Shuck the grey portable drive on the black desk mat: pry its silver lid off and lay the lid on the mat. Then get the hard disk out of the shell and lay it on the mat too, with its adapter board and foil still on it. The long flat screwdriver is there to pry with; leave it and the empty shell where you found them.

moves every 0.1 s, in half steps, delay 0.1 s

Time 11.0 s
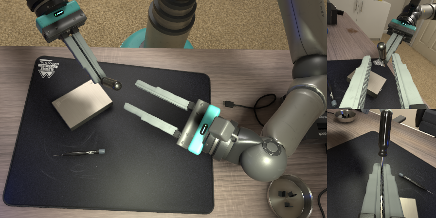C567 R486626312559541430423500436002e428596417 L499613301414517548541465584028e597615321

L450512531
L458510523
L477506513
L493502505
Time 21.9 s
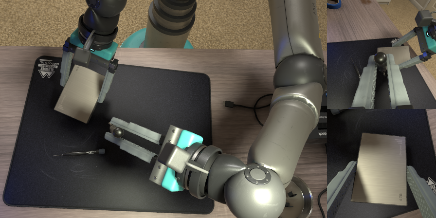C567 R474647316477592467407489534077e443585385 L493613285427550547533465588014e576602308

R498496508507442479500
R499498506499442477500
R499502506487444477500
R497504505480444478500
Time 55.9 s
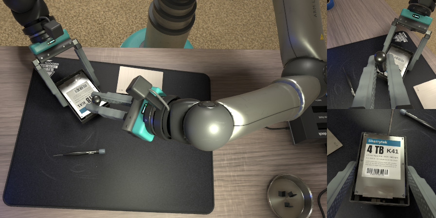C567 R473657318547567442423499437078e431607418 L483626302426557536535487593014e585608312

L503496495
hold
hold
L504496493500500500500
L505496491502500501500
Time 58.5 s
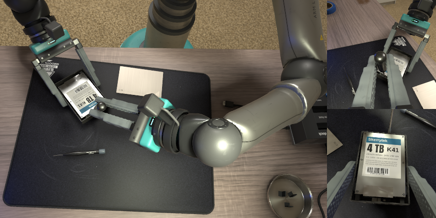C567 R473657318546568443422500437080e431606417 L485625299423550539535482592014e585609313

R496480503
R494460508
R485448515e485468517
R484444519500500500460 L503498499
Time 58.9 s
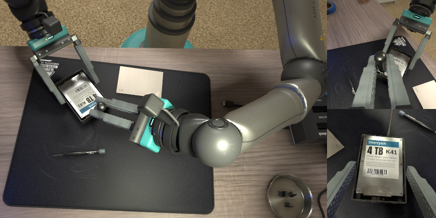C567 R472653319546568443422500437080e430604418 L485625299423550539535482592014e585609313

R486438518497500496460 L505484494
R495434513492498494460 L510468489500500500500
R512434499484498487466 L511462497511500510500e512490499
R525434486480498483500 L509466509523498521500
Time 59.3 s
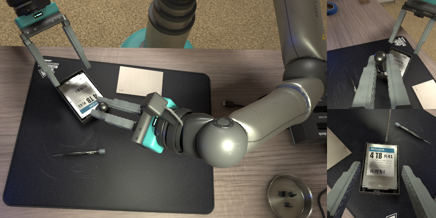C567 R470642322547567442422500437066e427598424 L486623298423550539535483592014e586608313

R532434478478498482500 L510474516532498530500
R533434476478498482500 L508478520535498532500
R531442480480498483500 L505484516531498527500
R523452485484500487500 L505490512521498520500
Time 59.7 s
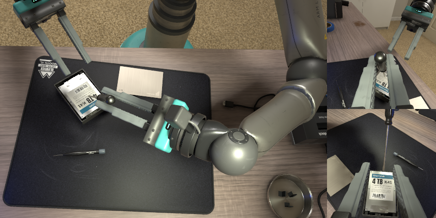C567 R476626319555549433423500436036e427600425 L488615301415526546538470588014e590612316

R512474490491500491500 L503494506511500510500
L501498503504500505500
R500500500
hold
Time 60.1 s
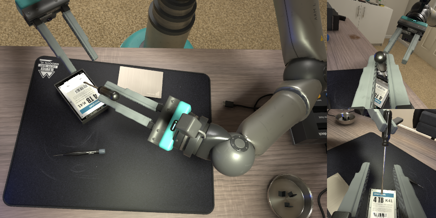C567 R479620317559540430423500436036e428601424 L489614302413513547540465585014e591615318

hold
hold
L499500502
L498500504
hold
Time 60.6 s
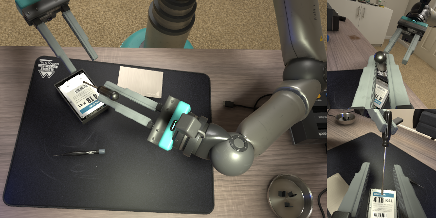C567 R479620317559540430423500436036e428601424 L489614302413513547540465585014e591616319

hold
hold
R506504488500500500484
R516510474
R522514466
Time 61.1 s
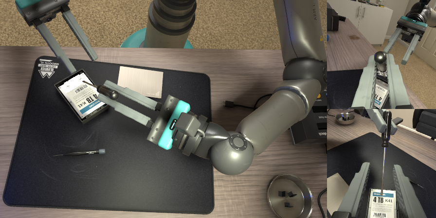C567 R479620317559540430423500436036e428601423 L488614303413513547540465585014e591616319

R524514467
R520512470
R516510474
R509506487
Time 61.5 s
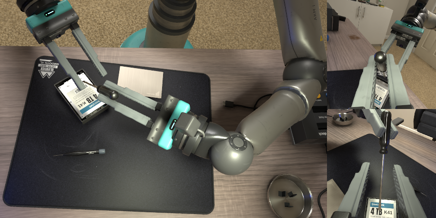C567 R483622310559540430424500436036e430603416 L488614303413513547540465585014e591616319

hold
R500500500
R500500500500500500480
hold
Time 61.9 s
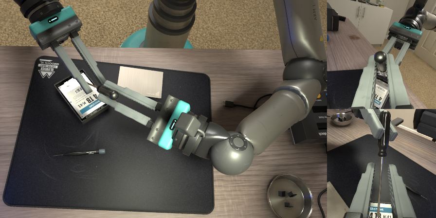C567 R485623307559540430423500436020e431603414 L488614303413513547540465585014e591616319

hold
hold
hold
hold
L500498500500500500520
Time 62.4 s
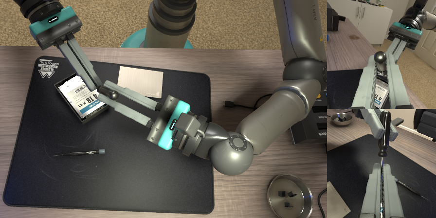C567 R485623307559540430424500436002e431603414 L488614303413513547540465584014e591616319

hold
hold
hold
hold
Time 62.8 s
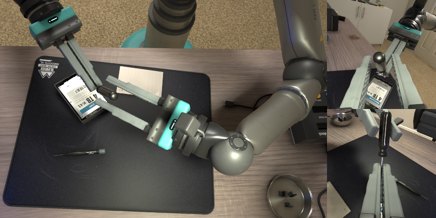C567 R485624307559540430423500436002e431603414 L488614303413513547540465584031e591615318

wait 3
L515498492500500500503
L534496482500500500526
L554496470
L565500462496500498500
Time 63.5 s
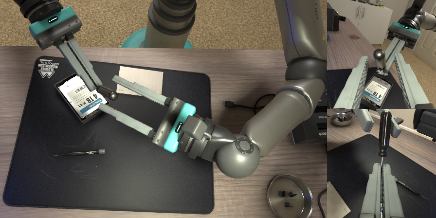C567 R485623307559540430423500436002e431603414 L492613301413513547540465584045e593615319

L571518454481502488500
R501502498502502501500 L574536448466502475500
R505508496506512501500e494476495 L574548444458504469500
R513514493513522500500e493464487 L572552443455504470500
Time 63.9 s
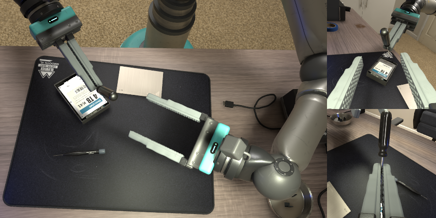C567 R485624307558541430423500436002e431603414 L507617291415526545538473588060e598608318

R515518492518528500500e499474481 L563544449462502473500
R518520491521532499500e508496475 L553536460471502478500
R519522490523538499500 L544530464473502482500
R521526486528546499500 L536526469477502484500
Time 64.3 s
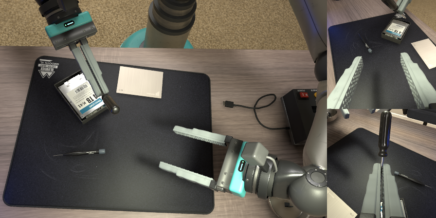C567 R488627306545550426413507452002e431598410 L520626280423553536537491593060e600602317

R523528485532552499500 L528520476482500486500
R525528486532554499500 L516510486
R528530490532554499500
R529532492534554500500
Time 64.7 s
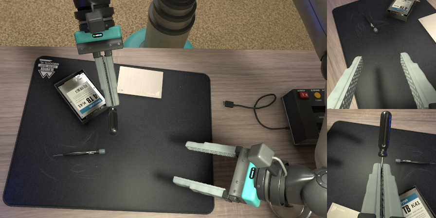C567 R494633303519566427402515488002e439603397 L526631275429564529537500593060e601600317

R528532494534554500500
R530530495534554500500
R531532496534554500500
R533532497534552500500
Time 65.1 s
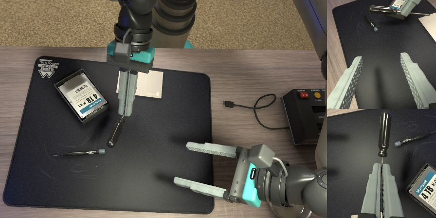C567 R500640301493582443406514530002e455603380 L527631275429564529537500593060e601600317

R530532500532550499500
R527534500527542500500
R520538501521530499500e563488474
R511548501509516500500e532500490
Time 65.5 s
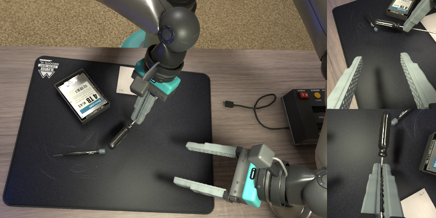C567 R506647300478593469423503564002e475601368 L526631275429564529537500593060e601600317

R503550499
R503540499500500500500
R500526500
hold
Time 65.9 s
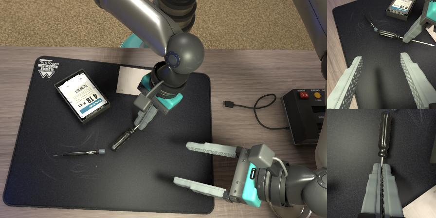C567 R508657300475594475428500570002e480602367 L526631275429564529537500593060e601600317

hold
R500502500
hold
R500502500501500498518
hold
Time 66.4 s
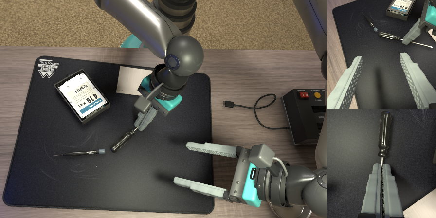C567 R508658300475594475428500570002e480603367 L527630275429564529537500593060e601600317

hold
hold
hold
hold
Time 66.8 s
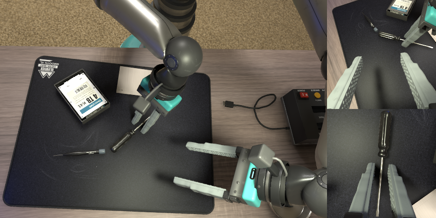C567 R508658300476594475428500570020e480603368 L526631275429564529537500593060e601600317

R500478500500500500510
R498458499499500502540
R489444503497492501540
R480446508496482500540
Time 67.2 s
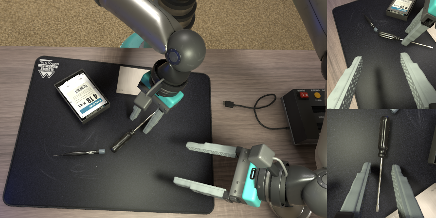C567 R508654300476594475428500570033e479601367 L526631275429564529537500593060e601600317

R466462514489466499533
R458484516484452501500
R451494520484444501500
R450498522484442501500 L496502503500502500516
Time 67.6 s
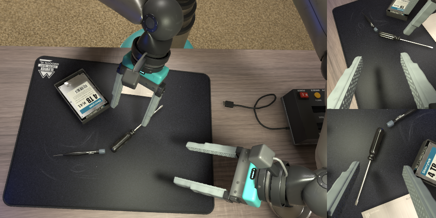C567 R500646303485591461411505546073e464599372 L526630275429564529537500593060e601600317

R450498522484442501500 L483504511498506499500
R451500524484444501500 L465508524498512499500
R453498525485444499500 L446514539498518499500
R453498525485442499500 L430520552499524497500
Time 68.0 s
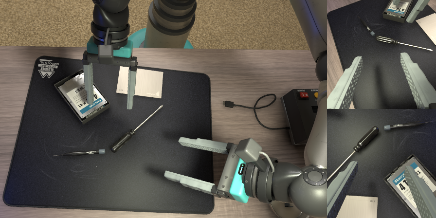C567 R489645309504585448400507504075e445601388 L521632279431565533543500590060e599601316

R450498526484442501500 L419522561499528497500
R451498529482442500500 L412522565498528499500
R453498530482442500500 L412522565498528499500
R455498526484446501506 L413520563501530498500
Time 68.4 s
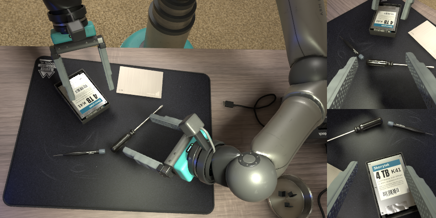C567 R479645315527578444408505462075e433601406 L504636292440566545560501580076e588607313

R467506519487456500500 L418520559501528498500
R481516510491468500500 L425520553498524499500
R496526500 L445514541498518499500
R505530494499494502500 L464510526498512499500
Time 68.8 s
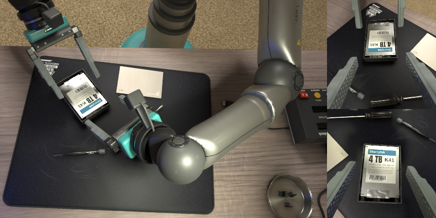C567 R473647318542574448422500437080e430601415 L487640304451567556575500566076e571611311

R507522495 L482504513500506500500
L493502505
hold
hold
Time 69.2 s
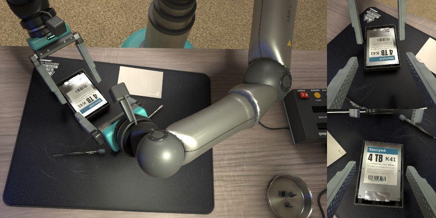C567 R474650317543574448423500436080e431604414 L483641307453567558577500563076e566612311

R500500500
hold
L503500499
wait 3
R501500498
R503500495
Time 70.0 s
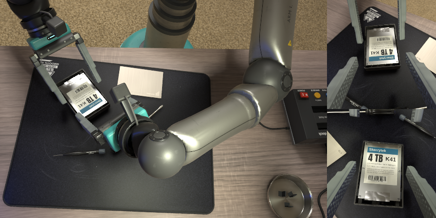C567 R474650317543574448423500436080e431604414 L484641307453567558577500563076e566612311

R503502495
R502506496
R500510500
R500512500
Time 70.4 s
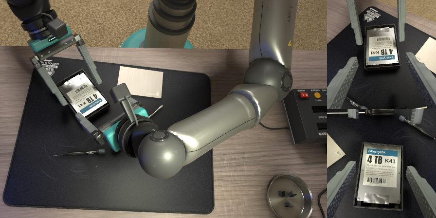C567 R474651316543574448423500436080e431604413 L484641307453567558577500563076e566612311

R500512500
R500512500
R500510500
R500510500
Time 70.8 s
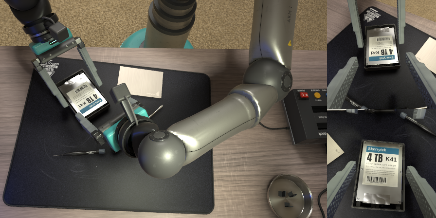C567 R474653316543574448423500436080e432605413 L484641307453567558577500563076e566612311

R500512500
R500512500
R500508500
hold
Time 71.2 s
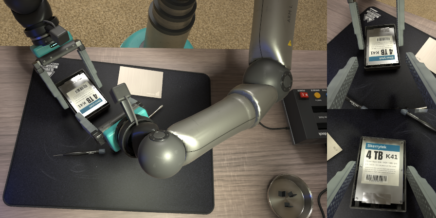C567 R474656316543574448423500436080e432606413 L484641307453567558577500563076e566612311

hold
hold
R500500500500500500460 L496514503
R500500500500500500460 L493528505500502500500
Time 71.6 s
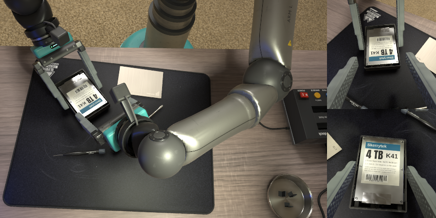C567 R474656316543574448423500436079e432606413 L484641307453567558577500563076e566612311

R500500500500500500490 L490538511
R500500500500500500490 L487538511
R500500500500500500490 L486534513
L489526512
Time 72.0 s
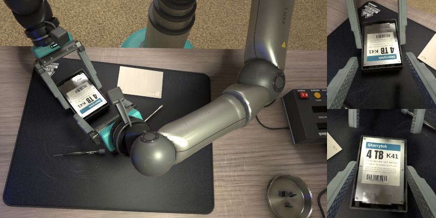C567 R474656316543574448423500436077e432606413 L482648309453567558578500563076e564615313

L494514508
L498504504
hold
hold
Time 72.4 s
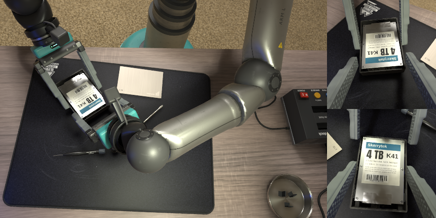C567 R474656316543574448423500436077e432606413 L480652311453567558578500563076e564617314

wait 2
L500502500500500500497
L500504500
L500506500
L500506500
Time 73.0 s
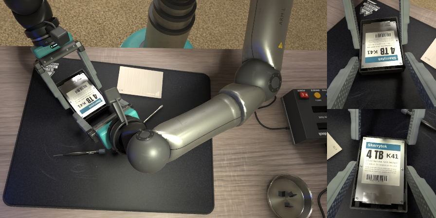C567 R474656316543574448423500436077e432606413 L480652310453567558578500563073e564617314

L499506502
L497506501
L498508499
L500508500
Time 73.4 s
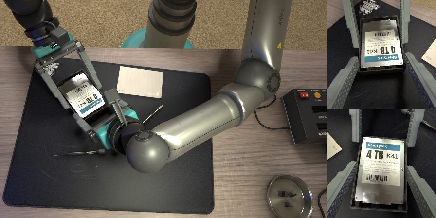C567 R474656316543574448423500436077e432606413 L480653311453567558578500563073e563617314

L500500500
hold
hold
hold
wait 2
